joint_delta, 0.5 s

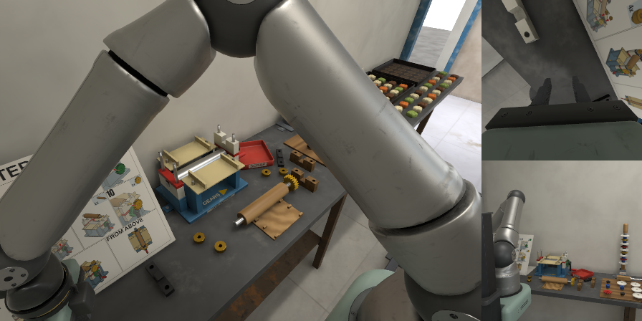R joints -9 47 46 107 -46 47 18, 407 342 77, 0 0 -100, 88 -48 0, 39. Torso joints 513. Base. Camera 111 284 569, 55 -56 -62, -70 -72 2

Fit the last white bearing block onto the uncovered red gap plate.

R372616524300467606404500 B500500500
